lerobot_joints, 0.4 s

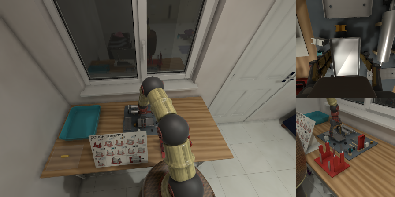R joints 9 46 30 80 1 23 -77, 626 -92 54, 1 0 -100, 92 -40 0, 97. Torso joints 378. Base. Camera 54 154 1088, 59 -31 -74, -46 -89 0
{"j1.pos": 9.1, "j2.pos": 45.9, "j3.pos": 30.4, "j4.pos": 79.8, "j5.pos": 0.9, "j6.pos": 23.1, "j7.pos": -76.6, "grip.pos": 74, "t1.pos": 377.7, "forward.pos": 0.0, "left.pos": 0.0, "turn_left.pos": 0.0}

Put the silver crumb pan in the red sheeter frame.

{"j1.pos": 13.8, "j2.pos": 30.9, "j3.pos": 33.4, "j4.pos": 93.9, "j5.pos": 1.1, "j6.pos": 21.4, "j7.pos": -81.6, "grip.pos": 67, "t1.pos": 377.8, "forward.pos": -0.2, "left.pos": 0.1, "turn_left.pos": 0.0}
